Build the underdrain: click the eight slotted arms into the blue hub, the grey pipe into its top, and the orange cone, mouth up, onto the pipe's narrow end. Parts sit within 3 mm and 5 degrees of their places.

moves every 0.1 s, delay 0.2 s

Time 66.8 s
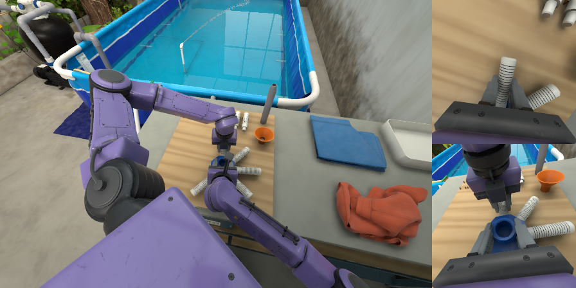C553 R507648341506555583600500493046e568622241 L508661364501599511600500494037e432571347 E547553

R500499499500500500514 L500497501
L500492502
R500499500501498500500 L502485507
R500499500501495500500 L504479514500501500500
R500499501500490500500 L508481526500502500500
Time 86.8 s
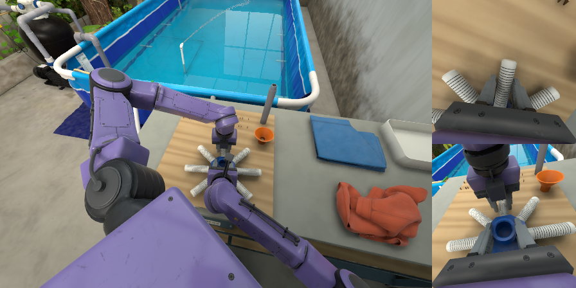C553 R507649340506554584600500493046e568622241 L508661364501599510600500494034e432571347 E547553

L501482505500501500526
L503473509501502500500
L508469515502506499500
L515470521502511498500
L521474526503516498500
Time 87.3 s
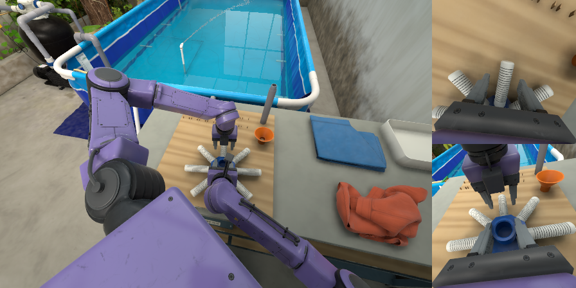C553 R507649340506554584600500493046e568622241 L508656365501599511600500493060e431570346 E547553

L525476529504519498500
L527478530504521497500
L527478530504522497500
L527479530504522497500
L527479530505522497500
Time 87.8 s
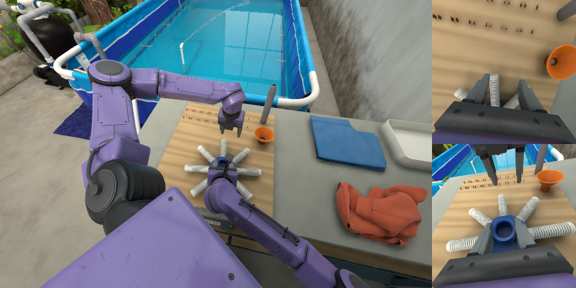C553 R507649340506554584600500493046e568622241 L517644376507599514595498470060e435566348 E547553

L527479530505521497500e519496505
L527478531505521496500
L527479530504521496500
L527479530504522496500
L528479529505522497500
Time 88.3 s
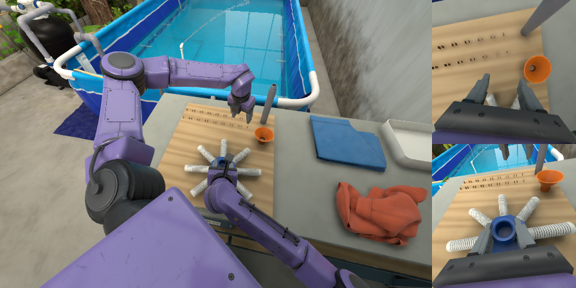C553 R507649340506554584600500493046e568622241 L529635390516597516580497441060e444563350 E547553

L529479529505522497500
L531482526505521497500
L533486523504521497500
L532490518504518497500
L526494512503514498500
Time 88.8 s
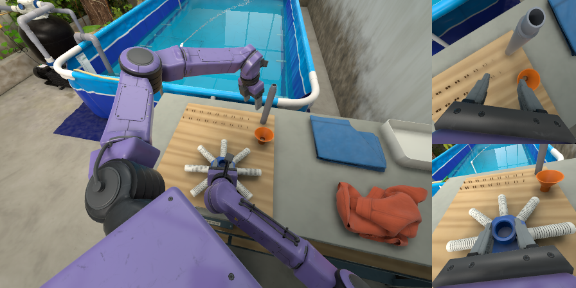C553 R507649340506554584600500493046e568622241 L541626402526595515557498418060e456561352 E547553

L517497507502509498500
L509498503
L503499501501502499500
hold
hold
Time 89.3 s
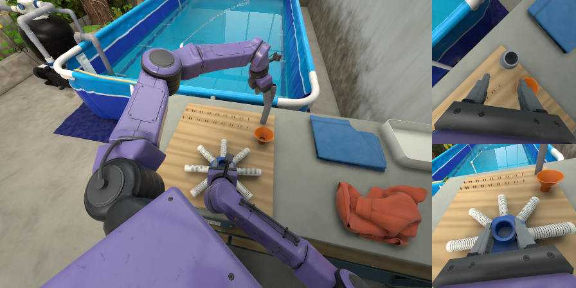C553 R507649340506554584600500493046e568622241 L551624408531594513539499408060e466562352 E547553

L506501502
L513503506
L522506510
L528510512
L527513511
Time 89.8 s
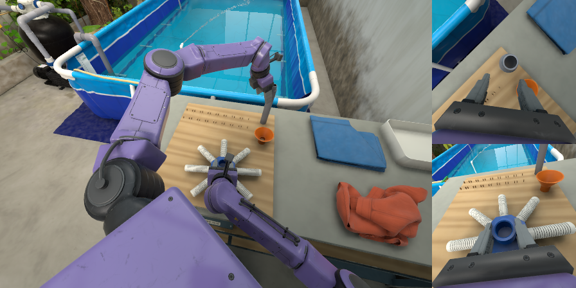C553 R507649340506554584600500493046e568622241 L553624409532594513539500408060e469562352 E547553

L521516508
L512514505
L505511503
L501506501
hold
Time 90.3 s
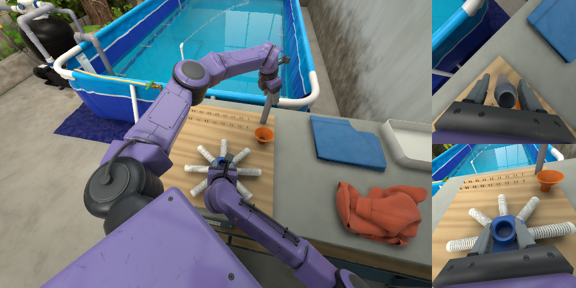C553 R507649340506554584600500493046e568622241 L563629413532594513539500408060e484568350 E547553

hold
hold
hold
L500500500500500500460
L500500500500500500460
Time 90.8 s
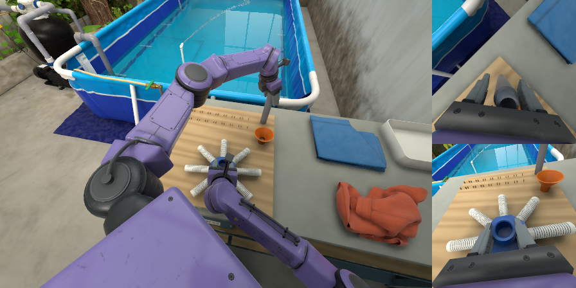C553 R507649340506554584600500493046e568622241 L563631413532594513539500408060e484569350 E547553

L500500499500500500460
L500500499500500500490
L500496499500500500490
L500489500500500500490
L500477499
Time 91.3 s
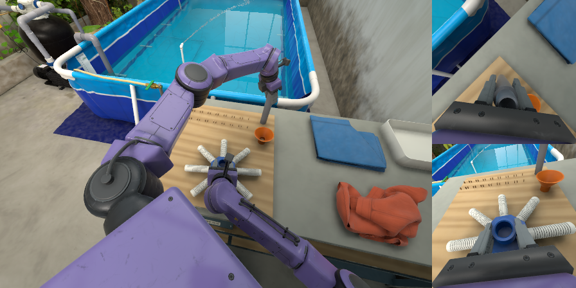C553 R507649340506554584600500493046e568622241 L563631413532594513539500408035e484569350 E547553

L499465498500501500500
L495455492500504500500
L488451483500508500500
L481453472500513500500
L474459462500517500500
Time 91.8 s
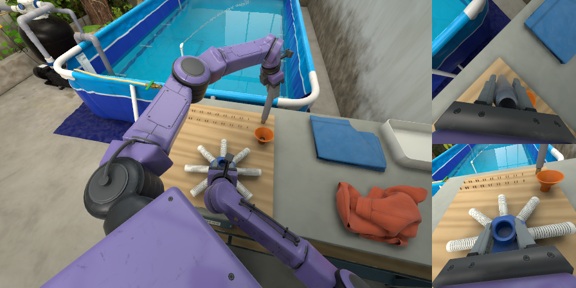C553 R507649340506554584600500493046e568622241 L563621412532594513537500407035e483564349 E547553

L469470455499521500500
L465482450499523501500
L463491447499524501500
L462496445499524501500
L462497445499524500500
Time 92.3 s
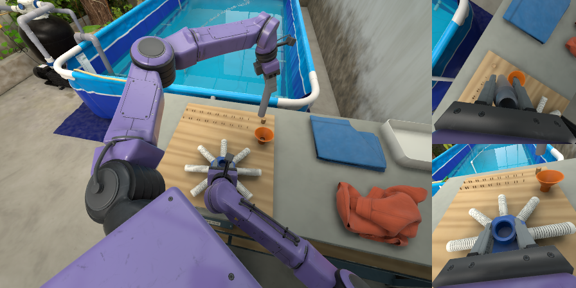C553 R507649340506554584600500493046e568622241 L552605397534594505513501401035e461555351 E547553

L462497445499524500500
L462497445499525500500
L461498445499525501500
L461498444499525501500
L461498445499524501500
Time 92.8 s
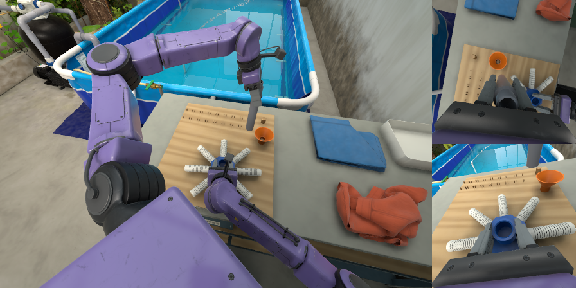C553 R507649340506554584600500493046e568622241 L536603374534594493478501402035e439558348 E547553

L462498446499523501500
L464499449499522501500
L466501453499519501500
L469502457500515500500
L474503464500512500500
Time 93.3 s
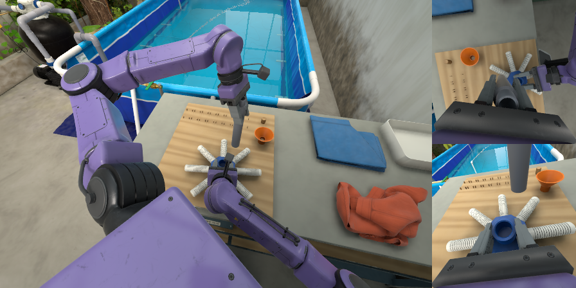C553 R507649340506554584600500493046e568622241 L519602351529594482446501416035e423566342 E547553

L481503473500508500500
L488502483499505501500
hold
L498500497
L499500499500501500500
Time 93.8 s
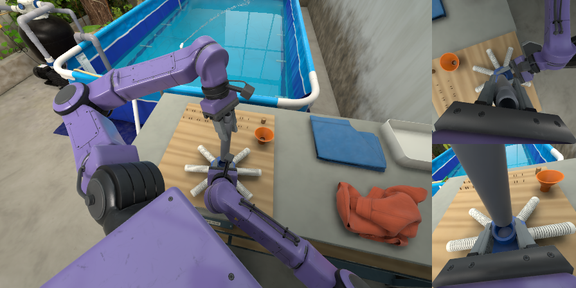C553 R507649340506554584600500493046e568622241 L509603336526594477432501426035e415575337 E547553

hold
hold
hold
L501504499
L501509499
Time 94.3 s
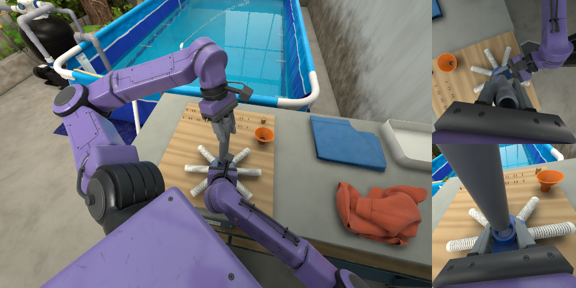C553 R507649340506554584600500493046e568622241 L508604336525594477431500427035e415576336 E547553

L500513499
L500513499
L500513499
L500514500
L500515500
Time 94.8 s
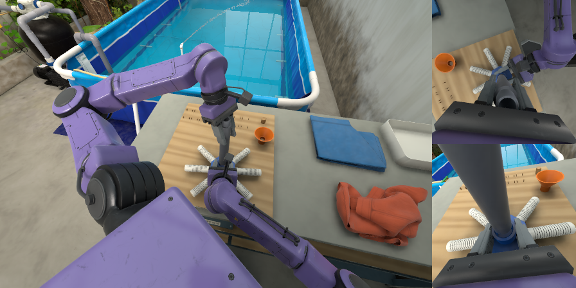C553 R507649340506554584600500493046e568622241 L508607336525594477431500427035e414577336 E547553

L500517500
L500520500
L500522500
L500519499
L499518499
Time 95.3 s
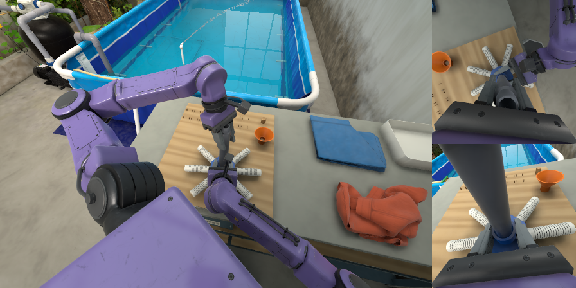C553 R507649340506554584600500493046e568622241 L509615336525594477431500427035e413579335 E547553

L500518500500500501500
hold
hold
L501507499
L501501499
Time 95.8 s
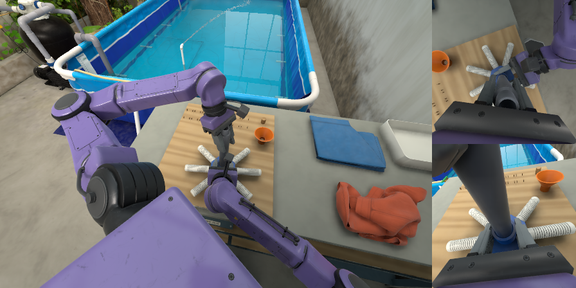C553 R507649341506554584600500492046e568622242 L509617337525594477432501427035e413580335 E547553

L501498499
L500496499
hold
L500496499
L500496499
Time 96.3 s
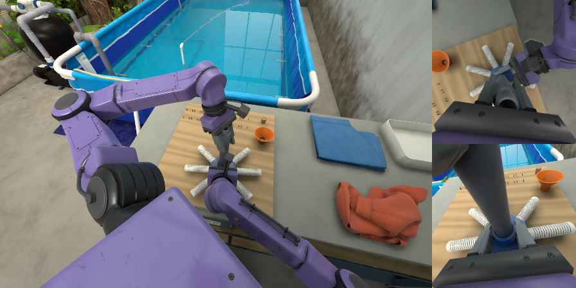C553 R507648340506554584600500492046e568622241 L508617336525594477431501427035e413579334 E547553

hold
hold
L500497499500500500511
hold
L500497499
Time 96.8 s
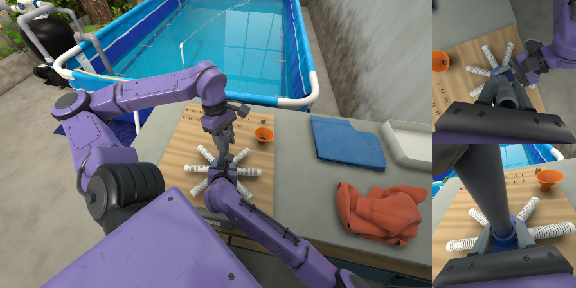C553 R507648340506554584600501492046e568622240 L508616336525594477432501427035e413579335 E547553

hold
hold
hold
L500500500
L500493500
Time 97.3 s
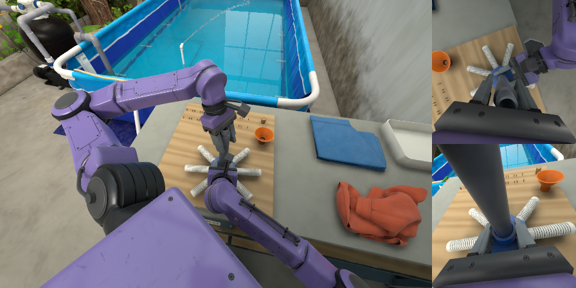C553 R507649340506554584600500493046e568622241 L509616336525594478432501427046e413579335 E547553

L500483500499500500540
L500467500500500500540
L500454500500500500518
L502445502500501500500
L506446505501503501500
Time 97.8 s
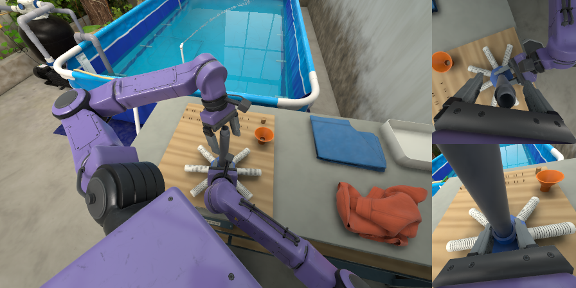C553 R507649340506554584600500493046e568622241 L508611336525594477432500427086e414578336 E547553

L517460515503506502500
L529477526505510503500
L539493537506513504500
L545504543508515504500e550461517
L545514543508515504500e553469515
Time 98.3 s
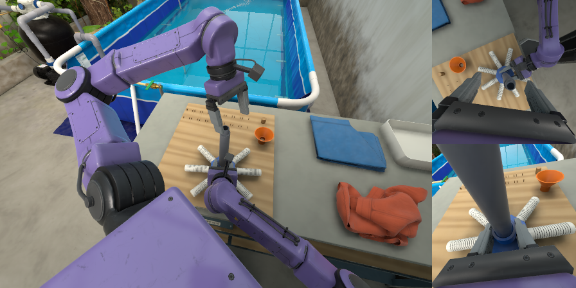C553 R507649340506554584600500492046e568622241 L513591340522595478427501432094e423565341 E547553

L543522541508515504500e552479513
L538534537508513504500
L534544533508512503500
L530552530507512503500
L528556529507512503500
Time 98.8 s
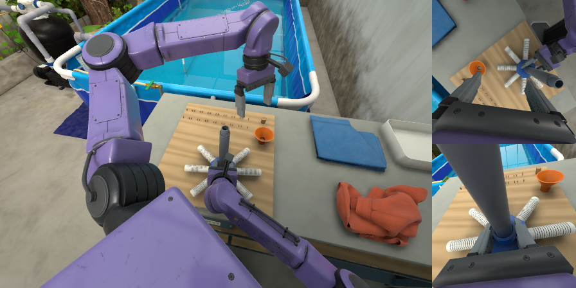C553 R507649340506554584600500493046e568622241 L532597358511598485414502449094e444551347 E547553

L528557528507511503500
L528557528507511502500
L526557527506511502500
L524557526506510502500
L520556521505508502500
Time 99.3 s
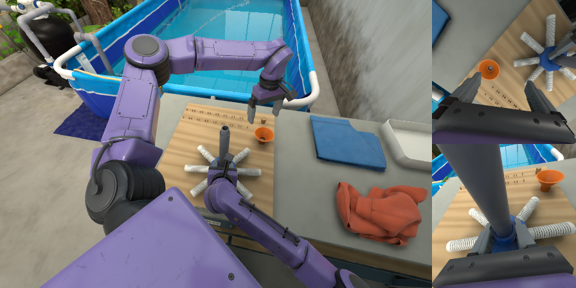C553 R507649340506554584600500493046e568622241 L545620371504600493406501465094e463554351 E547553

L516553516504506502500
L510543511503504501500
L506532507502503500500
L502518504
hold
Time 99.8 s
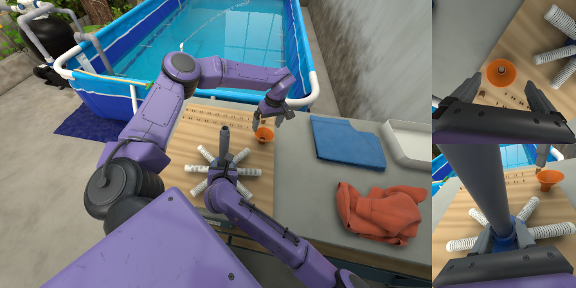C553 R507649340506554584600500493046e568622241 L553642379500600499403499476094e478564351 E547553

L500502500501500500500
hold
hold
L500507500
L500515501
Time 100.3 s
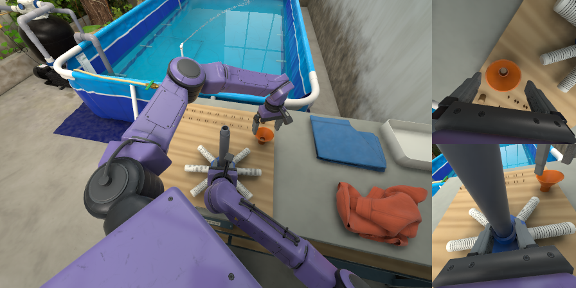C553 R507649340506554584600500493046e568622241 L554647380500600500402500478094e480566351 E547553

L500522501
L500523500
L500520500
L500514500
L500508499
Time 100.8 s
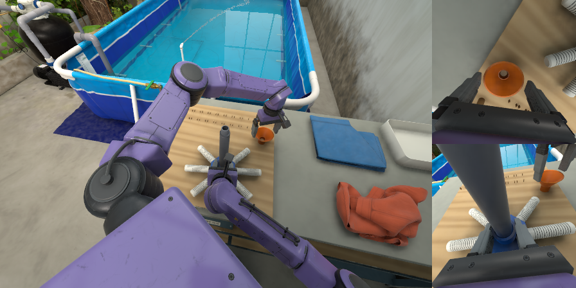C553 R507649340506554584600500493046e568622241 L554653380500600500402500478094e481570351 E547553

hold
hold
hold
L500500500500500500460
L500500500500500500460
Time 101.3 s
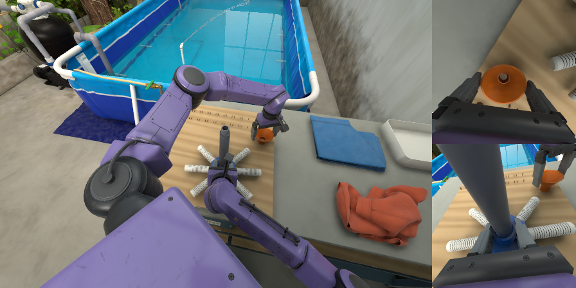C553 R507649340506554584600500493046e568622241 L554657380500600500403500478094e482572351 E547553

L500500500500500500460
L500500500500500500490
L500498500500500500490
L500493500500500500490
L500485500500500500490
